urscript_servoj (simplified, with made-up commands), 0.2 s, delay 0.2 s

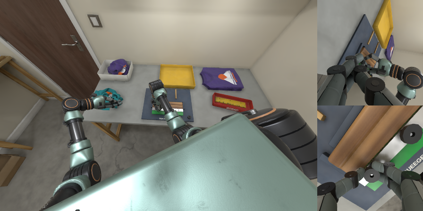R joints 16 -7 86 -7 -102 166, 505 -197 856, 0 0 -100, -97 -26 0, 14, tips 0 -16 144, 12 11 145, -12 19 147. L joints 22 0 84 58 -88 110, 573 36 1008, 18 -85 -50, 10 -49 87, 0, tips 0 -27 140, 12 -20 155, -12 -18 155. Torso joints 806. Base. Camera 118 -31 1553, 48 -22 -85, -42 -91 0
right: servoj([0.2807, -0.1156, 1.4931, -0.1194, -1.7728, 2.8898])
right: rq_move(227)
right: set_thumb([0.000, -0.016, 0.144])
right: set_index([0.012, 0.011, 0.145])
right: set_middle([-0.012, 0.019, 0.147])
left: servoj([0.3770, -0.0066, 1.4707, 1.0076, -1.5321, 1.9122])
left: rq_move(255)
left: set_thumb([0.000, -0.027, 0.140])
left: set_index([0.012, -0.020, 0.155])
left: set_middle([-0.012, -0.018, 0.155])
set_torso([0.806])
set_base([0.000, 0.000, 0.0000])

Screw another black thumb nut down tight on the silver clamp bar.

right: servoj([0.2787, -0.1249, 1.4973, -0.1253, -1.7763, 2.9524])
right: rq_move(232)
left: servoj([0.3761, -0.0041, 1.4712, 1.0111, -1.5318, 1.9117])
left: set_thumb([0.000, -0.033, 0.136])
left: set_index([0.012, -0.014, 0.154])
left: set_middle([-0.012, -0.014, 0.153])
set_base([0.000, 0.000, -0.0001])
